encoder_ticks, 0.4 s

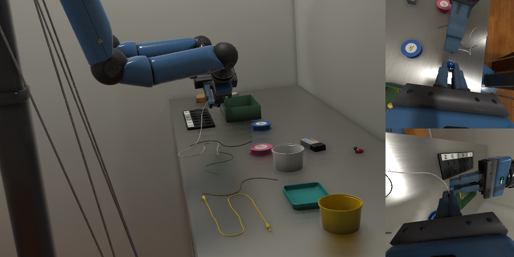R joints -4 8 86 46 -85 10, 502 -25 113, 8 73 -68, 8 68 73, 4. L joints -6 12 79 42 -89 93, 499 23 91, -4 -67 -74, -100 5 1, 14. Torso joints 832. Base. Camera 65 -1629 473, 20 94 -26, 97 -23 -10
2002,2138,3026,2573,1078,2163,4,1983,2187,2941,2528,1034,3106,14,832,0,0,2048

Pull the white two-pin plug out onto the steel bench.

1992,2136,3012,2415,1071,2170,0,1983,2187,2941,2528,1034,3106,0,832,0,0,2048
